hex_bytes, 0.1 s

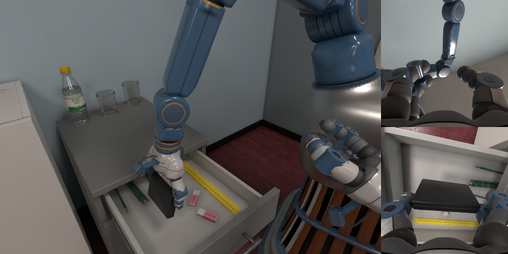R -87 413 426, -17 98 -5, -67 -8 74, 107, tips 0 -59 117, 15 75 112, -16 66 116. L 191 199 289, -63 -41 66, -62 -24 -74, 43, tips 0 33 116, 16 -32 117, -15 -32 117. Camera 1048, -2 50 87, 100 5 0

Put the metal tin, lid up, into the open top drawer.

7C77EF8E77FB82780531E8008008008008008008008008008008008008008008009FA800800800800800800800800800
